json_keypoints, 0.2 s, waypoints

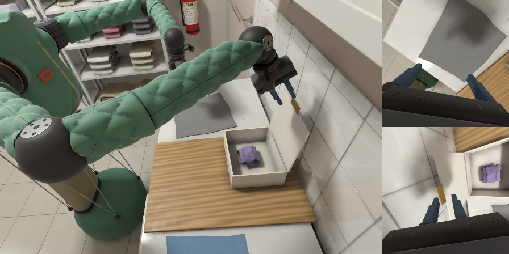R 1028 -313 323, 52 -1 -85, -85 2 -52, 30. L 689 76 185, 0 0 -100, 45 -89 0, 110. Camera 767 -846 750, -5 72 -69, 99 -4 -12
{"right": {"points": [966.2, -311.7, 426.1, 1049.9, -313.9, 336.5, 1007.0, -313.0, 310.5]}, "left": {"points": [689.1, 75.6, 305.0, 718.7, 18.1, 184.9, 660.3, 134.1, 185.1]}}

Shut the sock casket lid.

{"right": {"points": [980.9, -312.7, 426.8, 1065.5, -314.5, 338.1, 1022.9, -313.4, 311.6]}, "left": {"points": [689.1, 75.2, 304.9, 718.7, 17.7, 184.7, 660.3, 133.7, 185.0]}}
